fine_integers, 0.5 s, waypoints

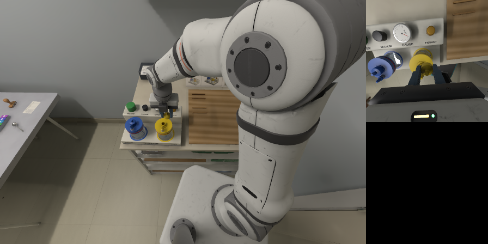R 313 373 196, 0 -1 -100, 30 -95 1, 30. Base. Head 20 57. Camera -11 174 717, 51 19 -84, 35 -94 0
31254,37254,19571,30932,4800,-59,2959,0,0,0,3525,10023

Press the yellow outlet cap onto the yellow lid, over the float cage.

28987,38829,20406,30962,4817,-139,32,-4,8,0,3518,10021
